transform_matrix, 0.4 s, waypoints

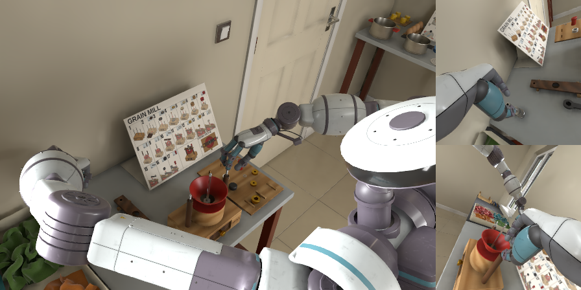R 584 -185 1015, 13 45 -89, 32 83 46, 25, tips 21 36 153, 29 81 155, 6 81 154. L 888 218 927, -2 -2 -100, -66 75 0, 16, tips 21 -32 154, 23 -83 155, 9 -54 93. Base. Camera -22 675 1992, 47 -59 -65, -72 -69 11
right matrix: -0.938 0.324 0.127 0.584 0.346 0.825 0.447 -0.185 0.040 0.463 -0.886 1.015; gripper: 0.025; thumb: 0.021 0.036 0.153; index: 0.029 0.081 0.155; middle: 0.006 0.081 0.154
left matrix: -0.754 -0.656 -0.022 0.888 -0.656 0.754 -0.022 0.218 0.031 -0.002 -1.000 0.927; gripper: 0.016; thumb: 0.021 -0.032 0.154; index: 0.023 -0.083 0.155; middle: 0.009 -0.054 0.093
base: 0.000 0.000 0.000

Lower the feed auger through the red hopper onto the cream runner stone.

right matrix: -0.867 0.453 -0.205 0.663 0.421 0.888 0.184 -0.283 0.265 0.073 -0.961 1.004; gripper: 0.024; index: 0.030 0.080 0.155; middle: 0.006 0.081 0.155
left matrix: -0.740 -0.673 0.010 0.907 -0.673 0.740 0.005 0.224 -0.011 -0.004 -1.000 0.920; thumb: 0.022 -0.032 0.154; index: 0.023 -0.084 0.155
